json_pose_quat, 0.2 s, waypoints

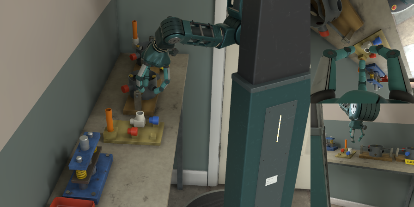R 132 315 139, 5 27 -96, -99 13 -2, 41, tips 0 -29 152, 25 15 152, -25 14 152. Base. Camera -1032 758 812, 80 -32 -51, -39 -92 -3
{"arm": {"position": [0.132, 0.315, 0.139], "rotation": [0.112, -0.656, 0.742, 0.085], "gripper": 0.041, "thumb": [0.000, -0.029, 0.152], "index": [0.025, 0.015, 0.152], "middle": [-0.025, 0.014, 0.152]}, "base": [0.000, 0.000, 0.000]}

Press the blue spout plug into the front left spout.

{"arm": {"position": [0.095, 0.301, 0.127], "rotation": [0.114, -0.672, 0.722, 0.119], "gripper": 0.042, "thumb": [0.000, -0.028, 0.152], "index": [0.026, 0.015, 0.152]}}
